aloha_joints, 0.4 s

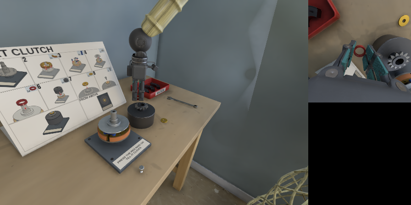R joints 134 27 -6 95 -23 -37 -2, 742 -509 70, 0 0 -100, 5 100 0, 30. Torso joints 669. Camera 804 76 375, -20 -84 -50, -98 18 10
[2.341, 0.472, -0.108, 1.650, -0.408, -0.652, -0.040, 0.27, 0.669]

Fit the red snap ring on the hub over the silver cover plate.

[2.374, 0.364, -0.032, 1.637, -0.364, -0.734, 0.049, 0.18, 0.669]
